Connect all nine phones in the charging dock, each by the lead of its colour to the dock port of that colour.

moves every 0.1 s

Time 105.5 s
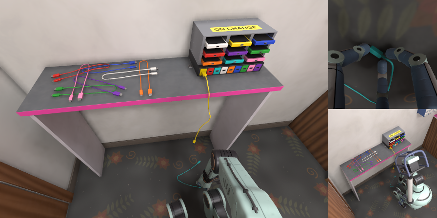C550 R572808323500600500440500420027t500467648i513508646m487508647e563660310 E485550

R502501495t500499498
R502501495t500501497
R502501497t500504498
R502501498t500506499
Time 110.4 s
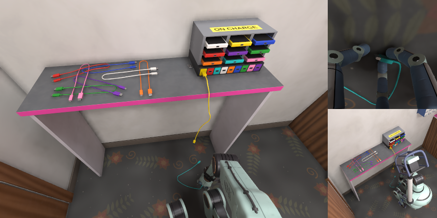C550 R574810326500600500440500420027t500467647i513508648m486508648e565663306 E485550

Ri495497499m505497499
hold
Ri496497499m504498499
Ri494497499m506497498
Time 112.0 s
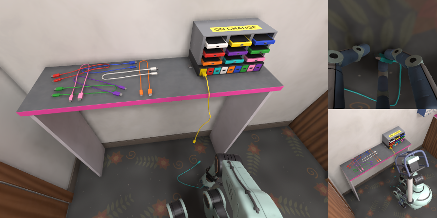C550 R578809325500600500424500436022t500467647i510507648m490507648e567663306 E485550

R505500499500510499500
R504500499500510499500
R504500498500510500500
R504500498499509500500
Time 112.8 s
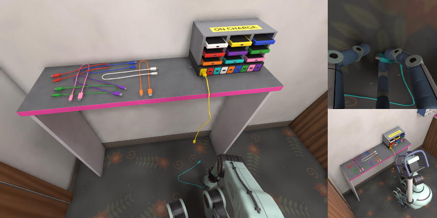C550 R582809324500600500408500461022t500467647i510507648m490507648e570663305 E485550

R503500499500510500500
R504500499500509500500
R504500498500509500500
R503500498500510499500
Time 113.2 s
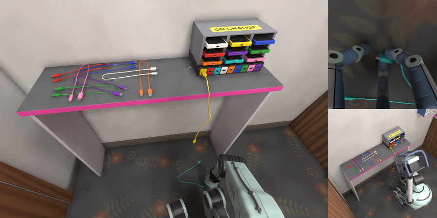C550 R583810323500600500403500475022t500467647i510507648m490507648e571663305 E485550

R503500498500510499500
R503500498500509500500
R503500498500509500500
R503500498500510500500
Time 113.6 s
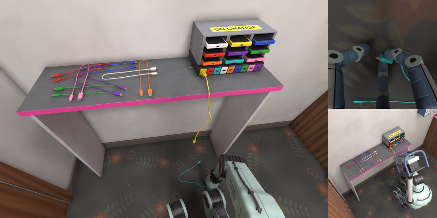C550 R585810322500600500401500489022t500467647i510507648m490507648e572663305 E485550

R503499498500510500500
R502499498500510500500
R502500499500510500500
R502500499500509500500
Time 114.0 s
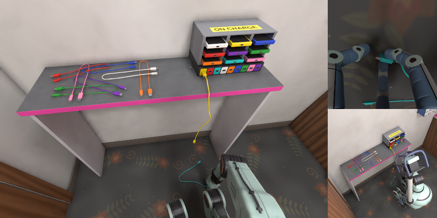C550 R586809322500600500400500505022t500467647i510507648m490507648e573663305 E485550

R502500498500509500500
R502500498500510500500
R502500498500510500500
R502500499500509500500
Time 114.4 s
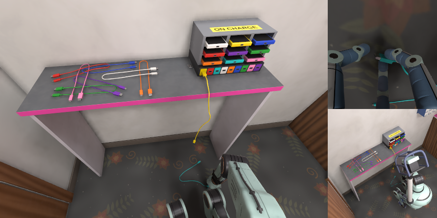C550 R587809321500600500402500519022t500467647i510507648m490507648e574663305 E485550

R502500499500509500500
R501500498500510500500
R501500498500510499500
R501500499500509499500
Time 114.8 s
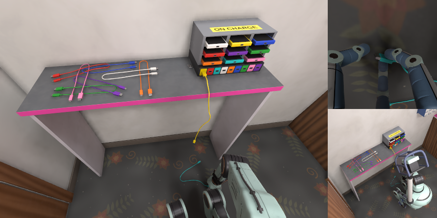C550 R587809320500600500406500533022t500467647i510507648m490507648e574663305 E485550

R501500498500509500500
R501500498500510500500
R501500499500510500500
R501500499499510500500
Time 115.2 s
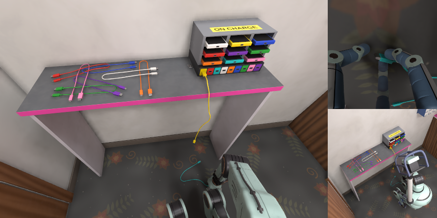C550 R588809320500600500412500547022t500467647i510507648m490507648e574662305 E485550

R501500498499509500500
R500500499500505500500
hold
hold
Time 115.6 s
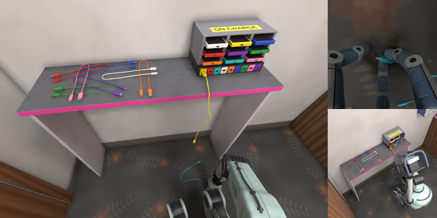C550 R588809319500600500415500553022t500467647i510507648m490507648e575663305 E485550

R500500500500500500500
R500500500500499500500
R500500501500493500500
R500501503500487500500
R499502503500485500500
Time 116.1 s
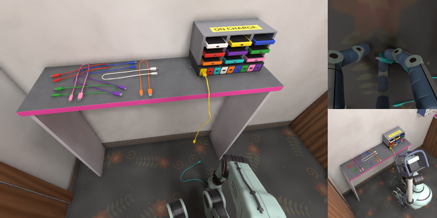C550 R588810320500600500410500544022t500467647i510507648m490507648e574663304 E485550

R499502503500485500500
R500501503500491500500
hold
hold
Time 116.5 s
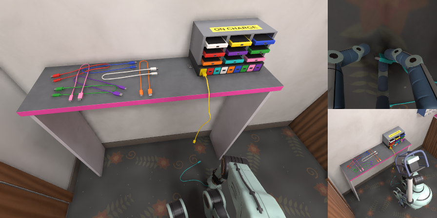C550 R588810321500600500405500531022t500467647i510507648m491507648e574664304 E485550

Ri504502500m496502500
hold
hold
Ri503502500m497502500
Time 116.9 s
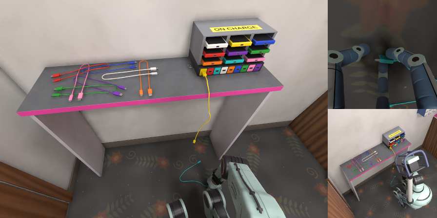C550 R588810321500600500405500531027t500467647i513508648m487509648e574664304 E485550

Ri501501500m498500500
Ri501500499m499500499
Rm499499499
hold
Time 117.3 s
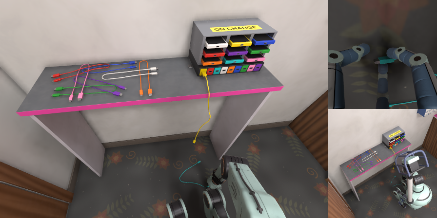C550 R588810321500600500405500531029t500467647i515509647m486509647e574664304 E485550

hold
hold
R500492500500499501500
R499485501
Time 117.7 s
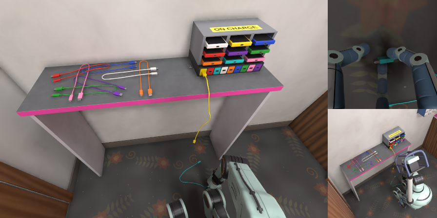C550 R588809321500600500405500531029t500467647i515509647m485509647e574662305 E485550

R495484502500500500500
R490488502
R493493502
hold
